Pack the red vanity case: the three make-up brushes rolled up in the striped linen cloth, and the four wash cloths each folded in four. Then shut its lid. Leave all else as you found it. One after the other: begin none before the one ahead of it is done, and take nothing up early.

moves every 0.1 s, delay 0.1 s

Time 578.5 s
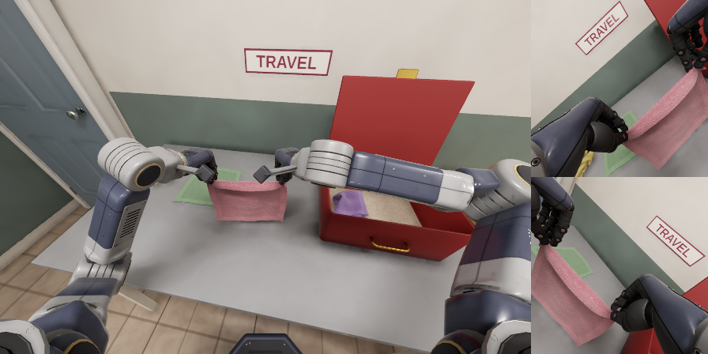C542 R515591343494597525476474594000t516537625i522551626m502547625r487547622l473549609e602558297 L464590343506597525477525406000t517459625i523447626m503450625r487453622l472451609e412610286 E500542

hold
hold
hold
hold
hold
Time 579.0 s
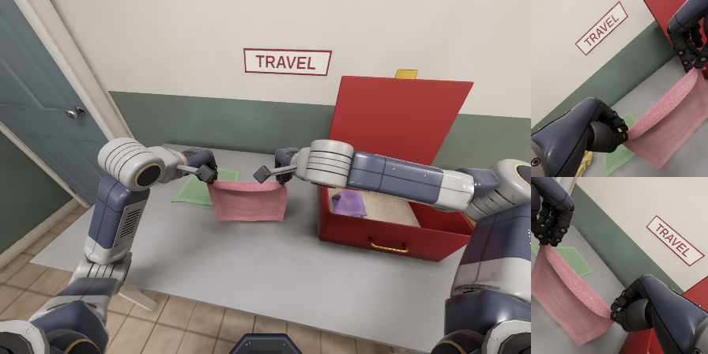C542 R516590343494597525476474594000t516537625i522551626m502547625r487547622l473549609e604558297 L464590343507597525477525406000t517459625i523447626m503450625r487453622l472451609e413610286 E500542

hold
hold
hold
hold
R500504501 L501503501
R500508503 L501507503
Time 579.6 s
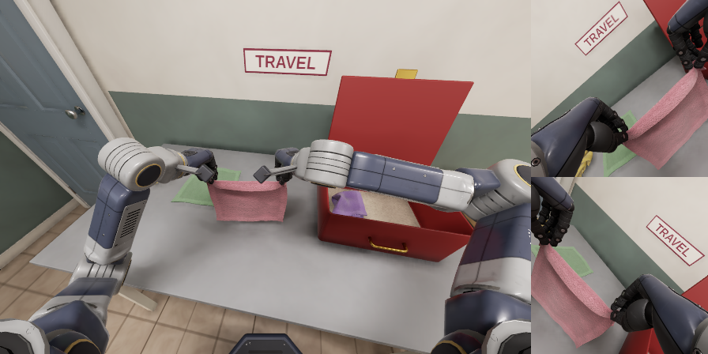C542 R516591343494597525476474594000t516537625i522551626m502547625r487547622l473549609e603559297 L464591344507597525477525406000t517459625i523447626m503450625r487453622l472451609e413610286 E500542

R500513502 L501512502
R500516499500499501500 L501515499
R500517495499499501500 L501516495500500501500
R501516491499500500500 L501516491
R501514488499500499500e502503499 L500514488499500500500
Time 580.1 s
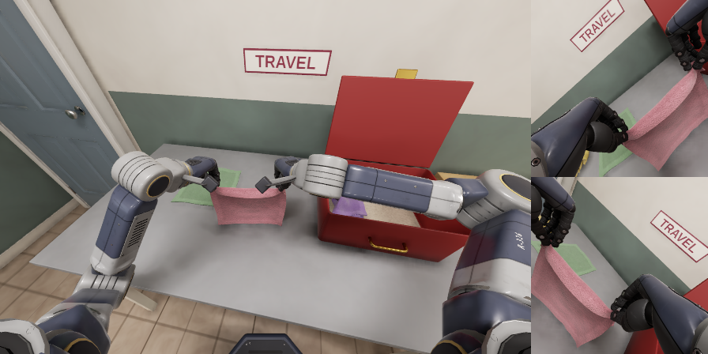C542 R516600342493597524475475594000t516537625i522551626m502547625r487547622l473549609e604565296 L465599343506597524476525406000t517459625i523447626m503450625r487453622l472451609e414617279 E500542

R500511486499500499500 L500511486498500500500
R500510485498500499500 L499509484498500501500
R500509483498500500500 L500509483498500501500
R500509482498500500500 L500510483498500500500
R500510483 L500510483498500500500
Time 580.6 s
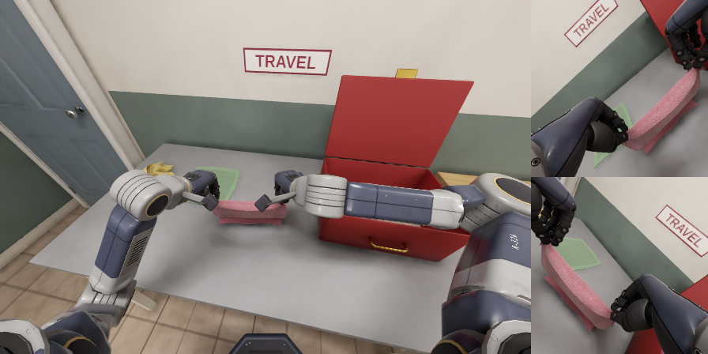C542 R516606334494598521475478594000t516537625i522551626m502547625r487547622l473549609e604566296 L465605334505598521476521405000t517459625i523447626m503450625r487453622l472451609e415622273 E500542

R500511484498500499500 L501510483498500501500
R500511485498500499500 L500511485498500501500
R500512485498500499500e499502501 L500512486498500500500
R500512485498500499500 L500512486498500500500e504509482
R500513486498500499500 L500513485497500501500
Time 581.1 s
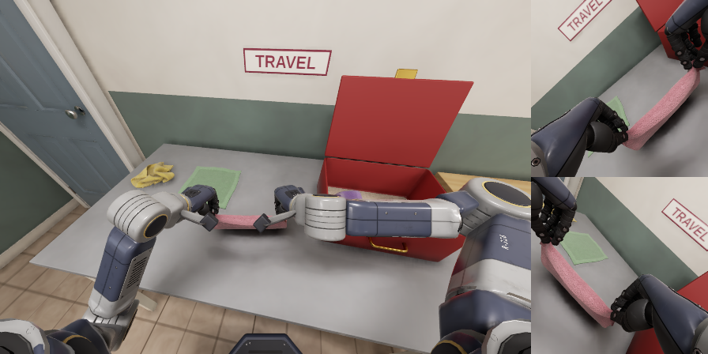C542 R516613326496598517475482595000t516537625i522551626m502547625r487547622l473549609e603569297 L465612326505598517476518405000t517459625i523447626m503450625r487453622l472451609e418628264 E500542

R499513486497500499500 L500513486
R500513487 L500513487498500501500
R500514487498500500500 L500513487498500501500
R500514487497499500500 L500514487497500501500
R500514487497499499500 L500514488497500500500
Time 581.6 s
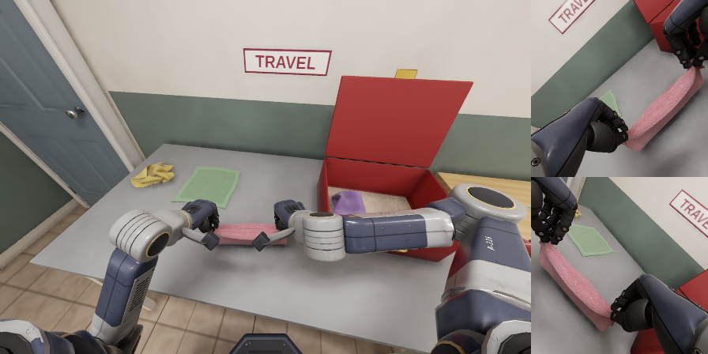C542 R515621319496599512475487596000t516537625i522550626m502547625r487547622l473549609e602574297 L465620319503599513476513404000t517459625i523447626m503450625r487453622l472451609e424634254 E500542

R500514488498500499500e497503502 L500515488497500500500
R500514489498500499500 L500515489498500501500
R500511491498500499500 L500511491498500501500
R500507494 L501507494
R500504497499500500500 L500504497
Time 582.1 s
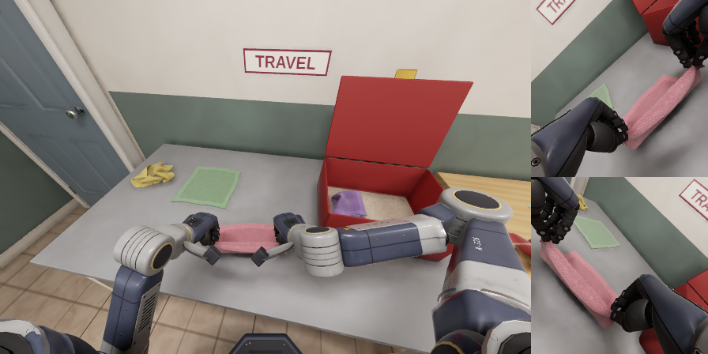C542 R515627314498600509475491596000t516537625i522550626m502547625r487547622l473549609e601576298 L465627314502600508476509403000t517459625i523447626m503450625r487453622l472451609e434639243 E500542

R500501498 L500501498
hold
hold
R499501504 L499501503
R499503509 L499503508499500500500
R499505513499500499500 L498506513
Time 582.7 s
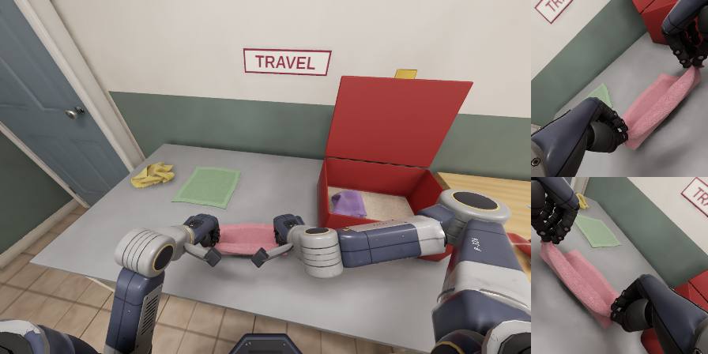C542 R515628315498600508474491596000t516537625i522550626m502547625r487547622l473549609e601577298 L464628315502600508476509403000t517459625i523447626m503450625r487453622l472451609e433638244 E500542

R499507515498500499500 L498509516498500501500
R498508515498500500500 L499510516498500501500
R499509515498500499500e499500501 L500510515498500500500e488495509
R500511515498500499500e499499501 L500511514498500500500
R500512514497500499500 L499512513497500501500
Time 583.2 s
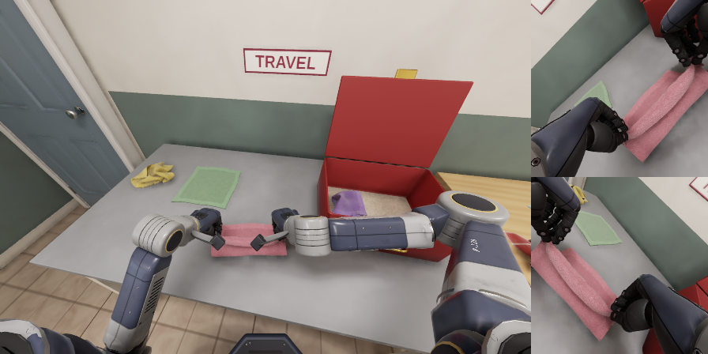C542 R515633324499600504474496597000t516537625i522550626m502547625r487547622l473549609e601577298 L464633324501600504475504403000t517459625i523447626m503450625r487453622l472451609e427636249 E500542

R500513513497500499500 L500513513497500501500
R500514513497500500500 L500514513497500501500
R500515511497500500500 L500514511498500501500
R500515510498500499500 L501515510498500501500
R500515509498500499500 L501516509498500500500
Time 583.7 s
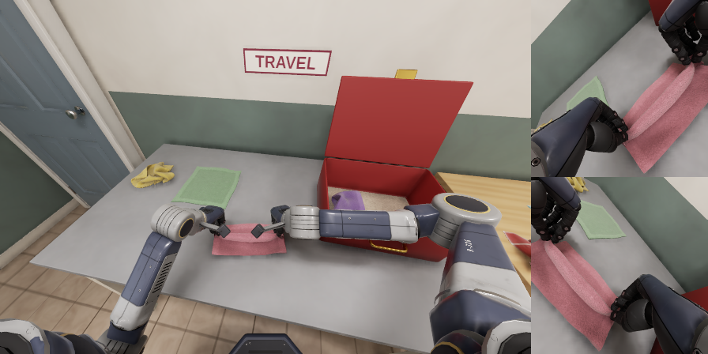C542 R515641331501600498474502597000t516537625i522550626m502547625r487547622l473549609e599580298 L464641331499600498475498403000t517459625i523447626m503450624r487453622l472451609e425635253 E500542

R500515508e497505501 L499516508498500500500
R500513505499500500500e498503501 L500513505
R501509503 L500508503
R500504501 L500504500
hold
